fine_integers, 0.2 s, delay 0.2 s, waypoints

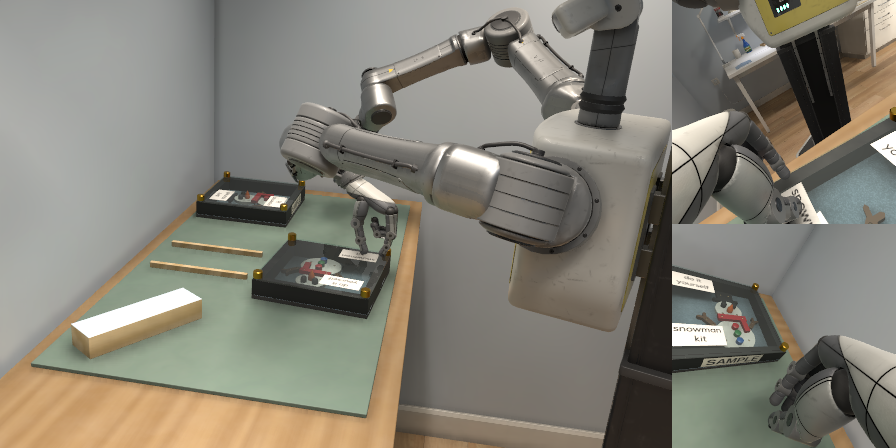R 700 -416 120, 0 0 -100, 89 -46 0, 5, tips 17 40 134, 25 61 135, 7 62 136, -11 43 72. L 467 -136 76, -11 19 -98, 98 21 -7, 11, tips 15 -31 134, 16 -70 136, 7 -47 80, -11 -43 71. Base. Camera -94 1113 635, 43 -83 -35, -87 -48 6
70018,-41616,11987,-26839,-16286,6,535,1677,3990,13438,2540,6125,13547,721,6166,13578,-1069,4308,7174,46695,-13583,7559,-18530,-22720,-1176,1135,1528,-3076,13433,1642,-6955,13563,687,-4708,8029,-1073,-4313,7095,0,0,0

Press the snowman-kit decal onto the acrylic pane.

70009,-41562,11996,-26879,-16313,-14,548,1719,3992,13440,2541,6139,13551,690,6160,13585,-1068,4308,7183,46379,-13700,6655,-18727,-22848,-1562,1165,1489,-3092,13432,1657,-6951,13580,681,-4724,8061,-1076,-4312,7105,11,-32,-2
